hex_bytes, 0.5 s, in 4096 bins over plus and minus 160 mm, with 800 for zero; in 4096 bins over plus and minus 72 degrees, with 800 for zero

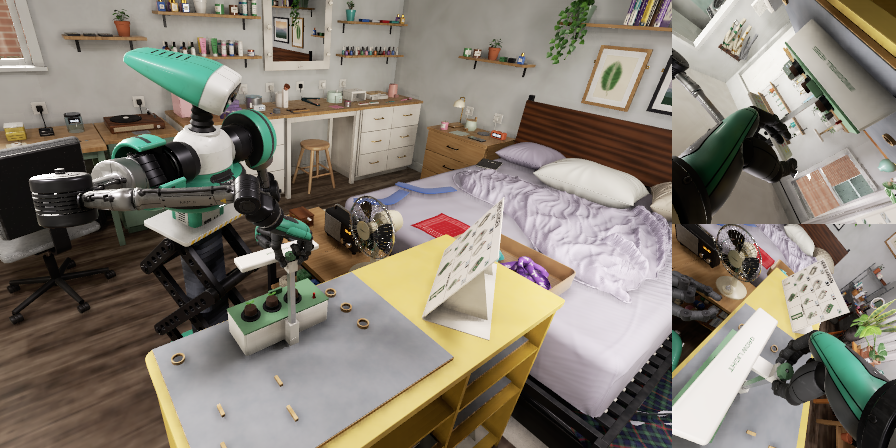R -75 510 747, 0 100 -1, 82 0 57, 22, tips 15 28 124, 24 65 125, 6 64 125, -10 40 66, -21 39 60. L -106 586 939, 86 0 -51, 51 0 86, 30, tips 15 -24 124, 23 -70 125, 6 -70 126, -10 -40 66, -21 -39 60. Base. Camera 1583, 3 48 88, 100 -6 0

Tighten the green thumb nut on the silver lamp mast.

7FD8057FD8007FE725F408148847D67F57C17EB8007C57EB8017FE7CD8147FF7C5800800800800800800AF2800800800800800800800800800800800800800800800800800800
